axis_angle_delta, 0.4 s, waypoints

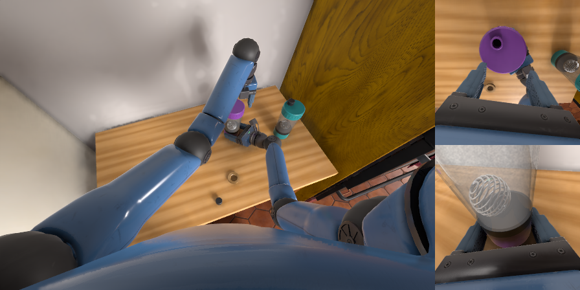R 614 -128 20, 64 68 -36, 73 -68 0, 74. L 590 -140 237, 2 -2 -100, 3 -100 2, 72. Base. Camera 96 -6 795, 49 -5 -87, -9 -100 0

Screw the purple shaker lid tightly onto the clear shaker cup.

right position: -1.7 0.7 -0.1; rotation: -0.64 0.76 -0.13 0.3; gripper: 6.5
left position: -7.5 0.0 -1.9; rotation: -0.64 -0.77 -0.03 10.9; gripper: 5.7
base: 0.0 0.0 0.0
